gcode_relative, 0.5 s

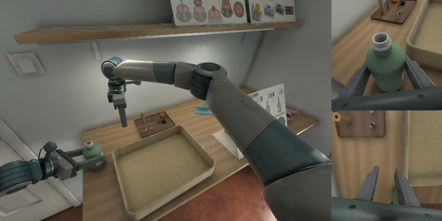R 665 57 161, 0 3 -100, -100 -6 0, 37. L 581 198 65, 58 -58 -57, -71 -71 0, 71. Head -14 36. Camera 140 -19 586, 78 -20 -59, -24 -97 0

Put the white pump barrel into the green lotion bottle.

T1 G91 G1 X46.3 Y-69.5 Z-65.1 A-1.1 B0.0 C0.0 S39.9
T2 G91 G1 X0.0 Y-0.1 Z0.0 A0.0 B0.0 C0.0 S60.6
